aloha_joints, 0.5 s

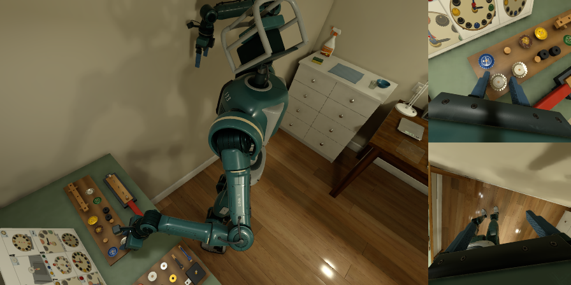R joints -3 133 28 122 133 -81 42, 328 -267 1274, 8 -2 -100, 0 -100 2, 110. L joints -30 37 26 109 -144 59 14, 350 515 884, 52 19 -83, 33 -94 0, 43. Torso joints 508. Base. Camera 31 741 1810, 11 -67 -73, -95 -28 11
[-0.515, 0.639, 0.457, 1.907, -2.522, 1.026, 0.237, 0.39, -0.044, 2.315, 0.480, 2.135, 2.326, -1.416, 0.736, 1.00, 0.508, 0.000, 0.000, 0.000]

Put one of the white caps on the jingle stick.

[-0.514, 0.640, 0.457, 1.904, -2.521, 1.026, 0.236, 0.27, -0.045, 2.315, 0.480, 2.135, 2.326, -1.416, 0.736, 1.00, 0.508, 0.000, 0.000, 0.000]
